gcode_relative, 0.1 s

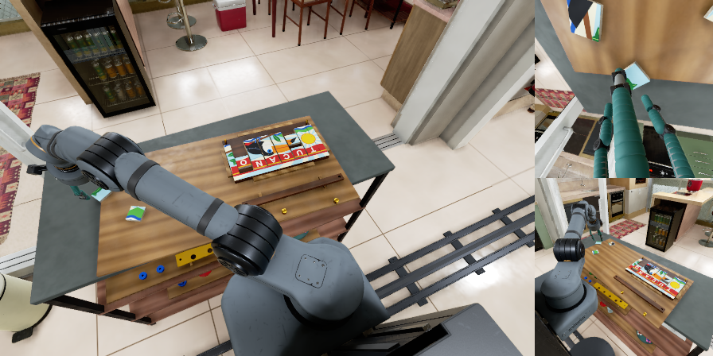R 656 504 66, 34 22 -92, -75 -53 -40, 71. Base. Camera 5 140 767, 52 -22 -82, -39 -92 0

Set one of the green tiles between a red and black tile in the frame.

G91 G1 X-0.2 Y0.1 Z-8.1
